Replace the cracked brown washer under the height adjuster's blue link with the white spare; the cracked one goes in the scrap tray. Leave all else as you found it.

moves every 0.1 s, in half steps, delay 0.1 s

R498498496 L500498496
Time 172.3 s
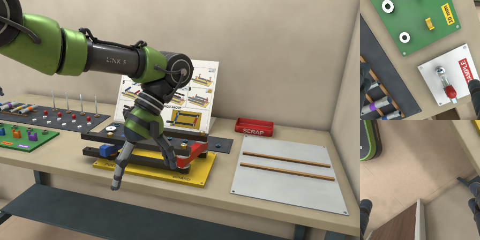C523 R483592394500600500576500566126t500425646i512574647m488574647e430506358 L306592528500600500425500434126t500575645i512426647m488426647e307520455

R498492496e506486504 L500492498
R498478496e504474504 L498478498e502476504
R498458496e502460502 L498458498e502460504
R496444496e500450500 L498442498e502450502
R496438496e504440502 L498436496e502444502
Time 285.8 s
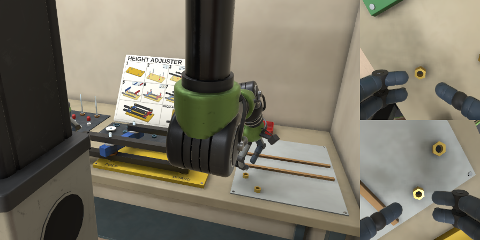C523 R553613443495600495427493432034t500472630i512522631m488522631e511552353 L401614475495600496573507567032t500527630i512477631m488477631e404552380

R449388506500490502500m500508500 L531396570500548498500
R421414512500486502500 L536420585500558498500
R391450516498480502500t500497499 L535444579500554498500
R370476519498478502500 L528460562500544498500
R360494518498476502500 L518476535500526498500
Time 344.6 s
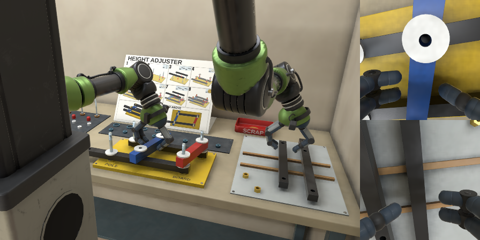C523 R586611460491600503405491529044t500469630i512530630m488529630e531541389 L480614467493600504584509447043t500531629i512470631m488470631e419548403

Lt500495500i500505500m500505500
Lt500495500i500505500m500505500
Lt500495500i500505500m500505500
Lt500495500i500505500m500505500
Lt500495500i500505500m500505500
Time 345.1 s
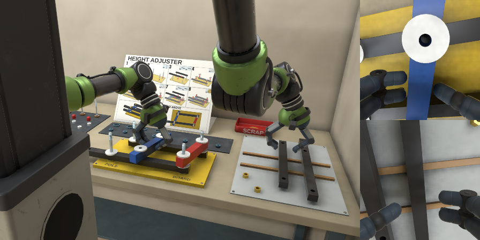C523 R586611460491600503405491529044t500469630i512530630m488529630e531541389 L480614467493600505584509447029t500524629i512477631m488477631e419548403

Lt500495500i500505500m500505500
Lt500500501i500502500m500505500
Lt500496497i500503498m500503498
Lt500491494i500506496m500506496
Lt500487492i500509495m500508495
L498496500
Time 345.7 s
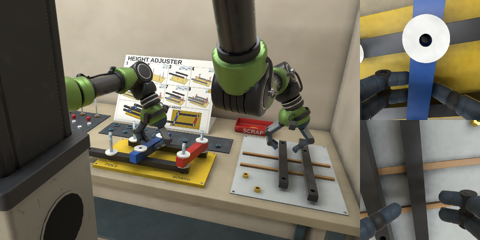C523 R586611460491600503405491529044t500469630i512530630m488529630e531541389 L480614467493600504585509447021t500519629i512482630m488482630e419548403

L498484500m500509496
L498468498t500489494
L498450498
L498434498
L500422500
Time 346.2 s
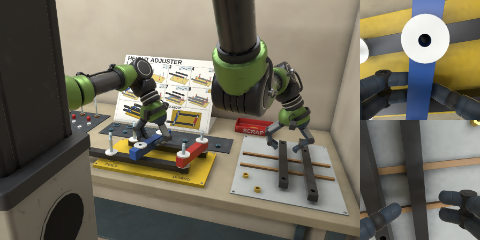C523 R586611460491600503405491529044t500469630i512530630m488529630e531541389 L479611467493600505585509447019t500518628i512482630m488482630e419548403

L498416498
L498424498
L498438498
L498460498
hold
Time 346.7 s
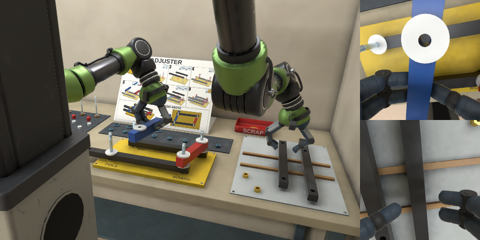C523 R586611460491600503405491529044t500469630i512530630m488529630e531541389 L480596467493600505585509447019t500518628i512482630m488482630e419548403

hold
hold
hold
L477498506
L455498513
L430498519
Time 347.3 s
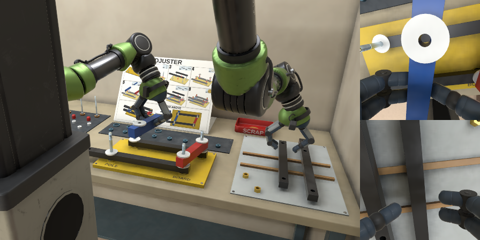C523 R586611460491600503405491529044t500469630i512530630m488529630e531541389 L479594467493600505584509447019t500518628i512482630m488482630e419548403

L416498524500502500500
L408498526
L410498526500502502500
L422498521
L441498516
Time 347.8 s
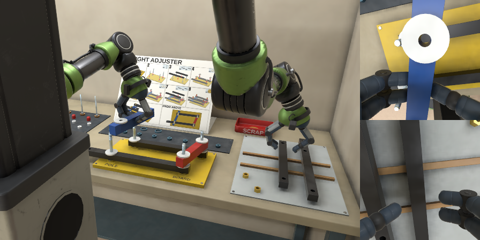C523 R586611460491600503405491529044t500469630i512530630m488529630e531541389 L463594472493600504584508447019t500518628i512482630m488482630e414549402

L463498509
hold
hold
hold
hold
